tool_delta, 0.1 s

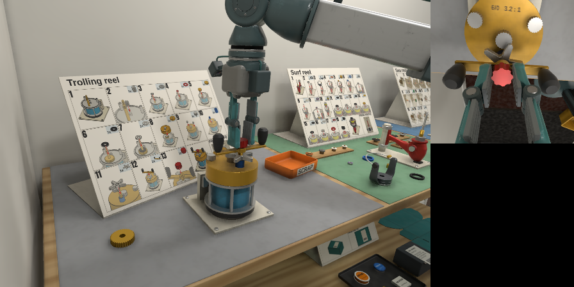R 55 163 525, 0 100 0, 81 0 59, 23. Base. Camera 336, 1 32 95, 100 -3 0

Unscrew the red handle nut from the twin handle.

R500500500500500462492
